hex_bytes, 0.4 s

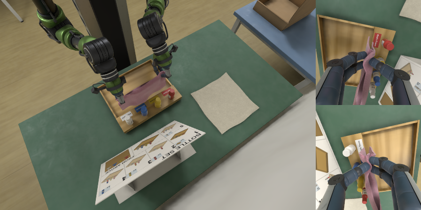R -160 661 315, 0 100 0, -46 0 89, 0, tips 0 -6 142, 12 10 145, -12 11 146. L 24 660 436, 1 100 0, 63 0 -77, 3, tips 0 9 142, 12 -11 145, -12 -12 145. Base. Camera 844, 1 92 39, 100 -1 0

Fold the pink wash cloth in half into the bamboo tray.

7E78057FA800800800FFF80080080080080080080080080081A800800800800800FFF800800800800800800800800800800749800
